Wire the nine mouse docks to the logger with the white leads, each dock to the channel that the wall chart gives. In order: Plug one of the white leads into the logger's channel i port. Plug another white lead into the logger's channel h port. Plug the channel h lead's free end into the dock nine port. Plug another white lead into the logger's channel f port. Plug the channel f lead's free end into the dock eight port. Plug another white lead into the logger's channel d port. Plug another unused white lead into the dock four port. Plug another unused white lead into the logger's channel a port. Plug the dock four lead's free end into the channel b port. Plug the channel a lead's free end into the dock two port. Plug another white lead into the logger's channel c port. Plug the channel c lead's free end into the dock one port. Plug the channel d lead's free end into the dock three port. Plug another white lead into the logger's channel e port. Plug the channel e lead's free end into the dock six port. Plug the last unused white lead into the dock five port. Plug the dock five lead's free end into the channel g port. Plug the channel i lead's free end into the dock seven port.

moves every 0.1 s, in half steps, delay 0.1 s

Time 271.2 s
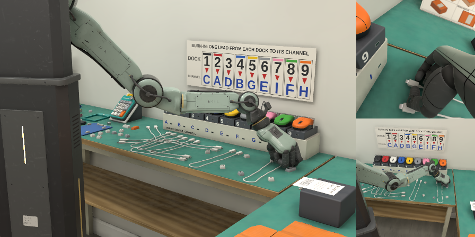C514 R594642636517595525570506428005t522539629i524574631m508552590r486549580e475575631

Ri501495500
R500502500t500500499i500499499
Rt500504497i500495497m500500497r500500498
R500502500t500509495i501491495m500499496r500500496
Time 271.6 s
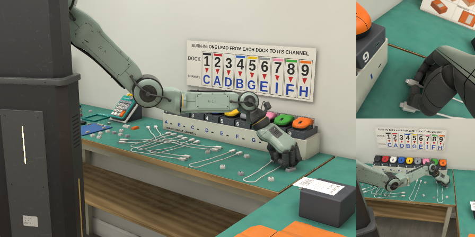C514 R594642636517595525570506429002t523541629i524571631m508552590r486549579e475575631

Rt501511495i502490495
Ri502489495m500500496r500500496
Rm500500496r500500497
Ri502490495m500500496r500500497
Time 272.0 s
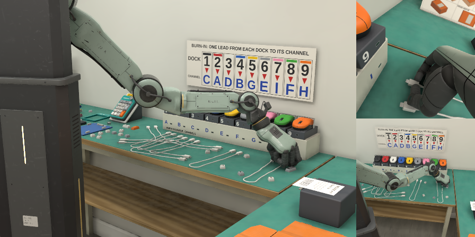C514 R594642636517595525570506429000t523542628i524570630m508552585r486549575e475575631

Rt501511495i502489494m500500496r500501497
R500500500m500500496r500501497
R500492500m500500496r500501497
R503486499t500507497i501493496m500501497r500501497
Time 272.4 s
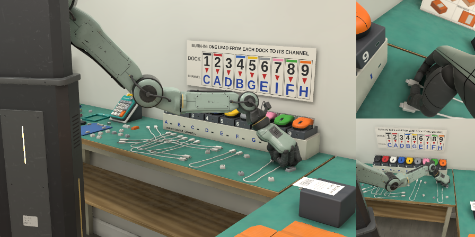C514 R594642636517595525570506429000t523542628i524570630m508552579r486550571e475575631

R515486491t500504499i501495498m500501498r500501497
R532492480499504497500m500501498r500501498
R544496473501506496500m500502498r500501499
R548498469501504496500t501505498i501494497
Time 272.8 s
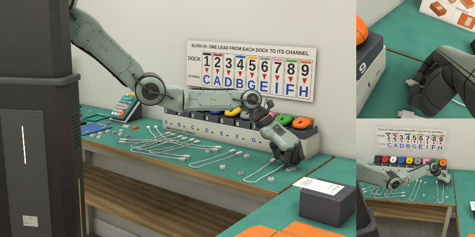C514 R599640633519595525568505427000t522542628i524570631m508553576r486551568e481569630

R546496470501504496500t501507497i501493496
R537496476501504496500t501508496i502492495
R520502487t501509496i502491495
R508510495t501510495i502490494
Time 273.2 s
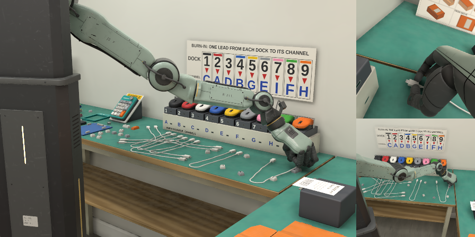C514 R608639627522594525567504426001t523542628i525570631m508554575r486551568e491556628

R501512498
R500506500t501506497i501493496
R498504499t500504498i501495497
hold
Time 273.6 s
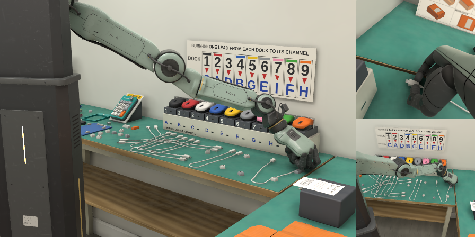C514 R608641627522594525567504426001t523542628i524570631m508554575r486551568e493553628

hold
hold
Ri501496498
Rt500502499i500498499
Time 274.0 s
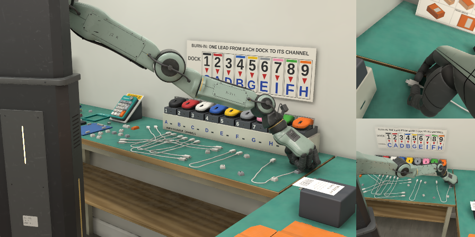C514 R608642627522594525567504425002t522542628i524570630m508554575r486551568e493553628

Rt500499500i500501500
hold
Rt500499500i500501500
Rt500499500i500501500
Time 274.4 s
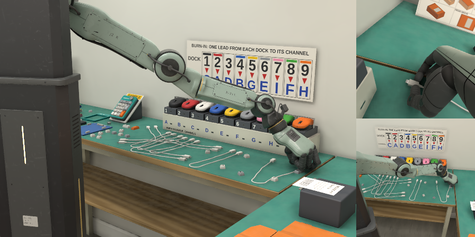C514 R608642627522594525567504425003t522541628i524571631m508554575r486551568e493553628

Rt500498500i500502500
Rt500498500
Ri500502500m500499503r500499502
Rm500499507r500499506
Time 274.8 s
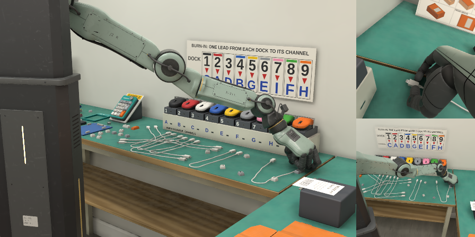C514 R608642627522594525567504425006t522539628i524573631m508554575r486551568e493553628

Rr500497508
Rm500500507r500498508
Rm500500507r500499506
R500494500m500499506r500500504
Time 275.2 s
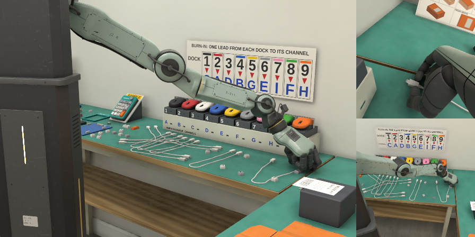C514 R608642627522594525567504425007t522538628i524574631m508553584r486548576e493553628

R499486502m500499504
R492486505m500500502
R482486510498498499500
R475490510498496499500
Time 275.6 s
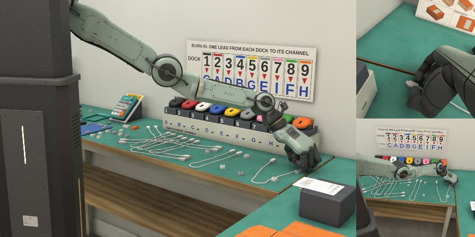C514 R607639627522594524567504426006t522538628i524574631m508552589r486549579e487562629

R472490513501494498500
R466490516501494498500
R456490519501492498500
R450488522499490497500
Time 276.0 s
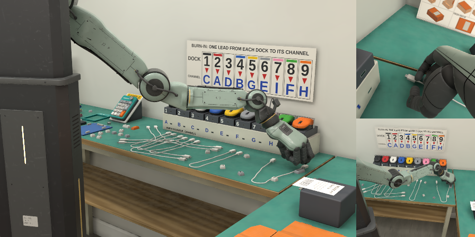C514 R600637630522594525570502428006t522538628i524574631m508553589r486549579e476574629

R445486526499490497500
R437486528502490497500
R437488528502488497500
R447490523501490498500
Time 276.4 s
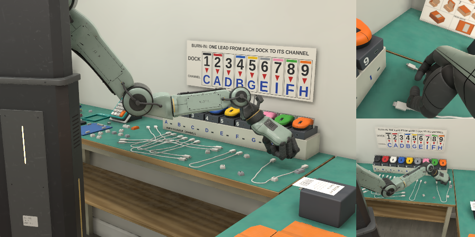C514 R585633637523593527576500435006t522538628i524574631m508553589r486549579e461585629

R465492518500494500500
R485498509500496500500
hold
hold
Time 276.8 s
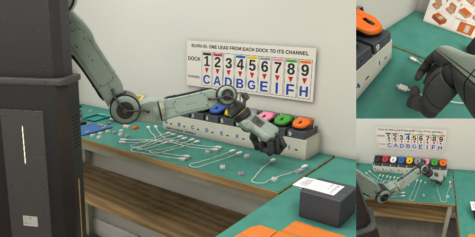C514 R581632639523593528578499437006t522538628i524574631m508553589r486549579e456588629

hold
R510520514500502500500
R520542525500504500500
R518548524
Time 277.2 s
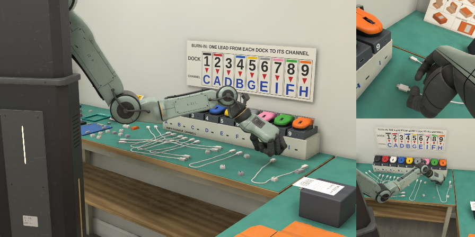C514 R582635641523593528577500436006t522538628i524574631m508553589r486549579e459587631

R510540514500502500500
R502522504
hold
Rt500500501
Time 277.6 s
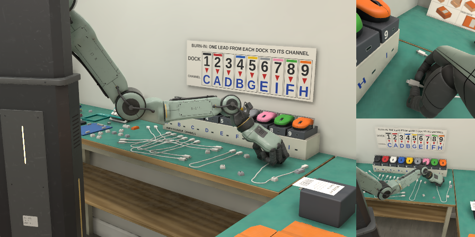C514 R584642643523593527576500435006t522539628i524574631m508553589r486549579e460586631

hold
Rt500501501i500498500
Rt500504500i500495500
R500500500
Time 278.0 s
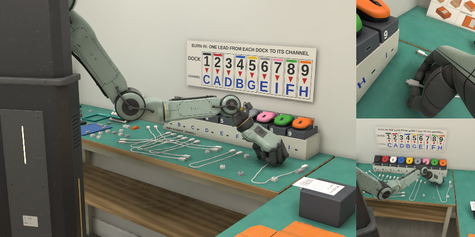C514 R584642643523593527576500435004t523540629i524572631m508553589r486549579e460586631

Rt500504500i501495500
Rt500502499i501497498
Rt501510495i502490494m500500497r500500497
Rt502517490i503483489m500500496
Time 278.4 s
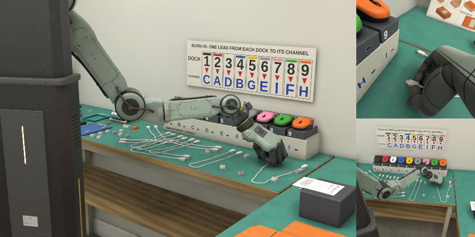C514 R584642643523593527576500435001t522542628i525570630m508553589r486549579e460586631

Rt502519489i503482488r500500496
Rt502518491i503482490m500500496r500500497
Rt501514493i501485492m500500496r500500497
Rt501509496i500489495r500500497
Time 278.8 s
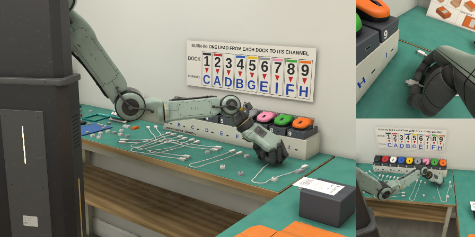C514 R584642643523593527576500435000t522542628i524570631m508553583r486549574e460586631

Rt502508496i502490495m500500496r500501497
R500498500m500500496r500501497
R500490500r500501497
R502482501m500500497r500501497
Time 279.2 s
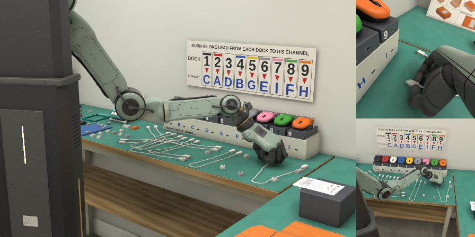C514 R584642643523593527576500435000t522542628i525570631m508553579r486550571e460586631

R514476500500502500500
R532474499498506499500m500501498r500501498
R549480498497508498500
R559488498496510495500
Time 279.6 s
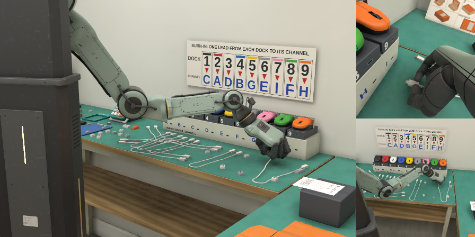C514 R589637643524593526574499433001t522542628i525570631m508554576r486551568e466582633

R553490499496510495500t502510496i502490494r500501499
R538492501497506498500t502512495i502488493
R519496500t502514493i502486491
R504498501t502516492i502484490
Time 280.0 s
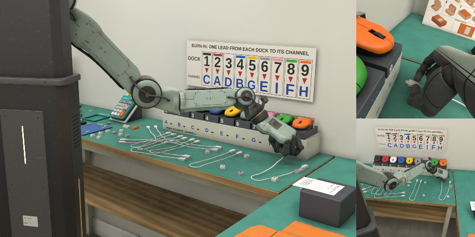C514 R600635643528593522571496429001t523542628i525570631m508554576r486552567e475574635

Rt502515492i503485491m500500499
R500498500t501511495i501488494m500501498
Rt501508496i497491495
Rm500501500
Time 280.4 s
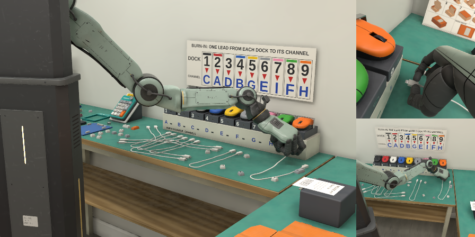C514 R600635643528593522571496429001t522542629i524569631m508554575r486552567e475574635

Rm500499501
hold
R507500507501502503500
R514500516500504507500
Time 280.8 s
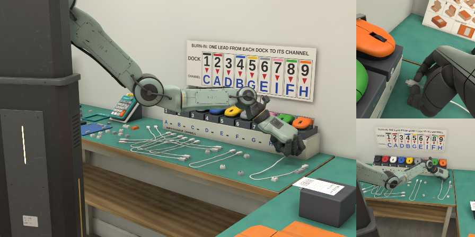C514 R600635643528594522570496429001t523542629i525569631m508554575r486552567e476573635

R515498517499504509500t502511495i502490494
R512498515t502509496
R510498511
R506498509i501491495
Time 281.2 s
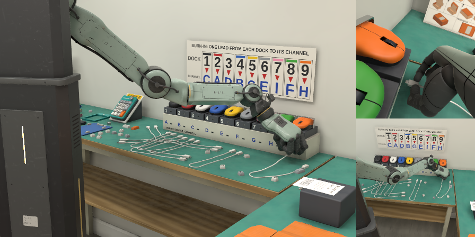C514 R603635646524595521569499428001t523542629i526569631m508554575r486552567e482567638

R506498506
R504500505
R502500504
Rt502510495i501490494
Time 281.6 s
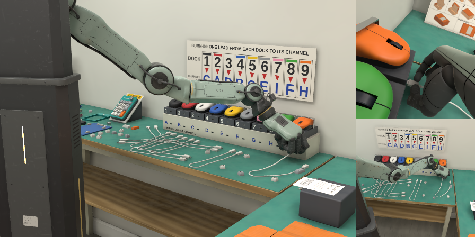C514 R604635647524595521569499427001t523542628i526569631m508554575r486552567e483565638

Rt502513494i501488493
Rt503515492i502486491
R501500503t503517491i503484490
Rt504519490i504482489
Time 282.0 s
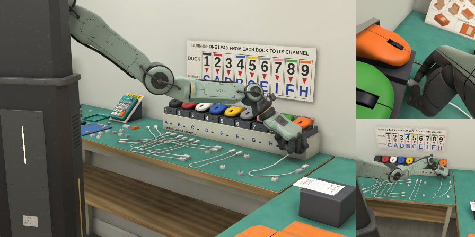C514 R604635647524595521569499427001t523542628i525569631m508554575r486552567e483565638

R498500499t504520489i504481488
R496500495i504481488
R495502492t503519490i504482489
R495502492t502515493i503486492m500501499
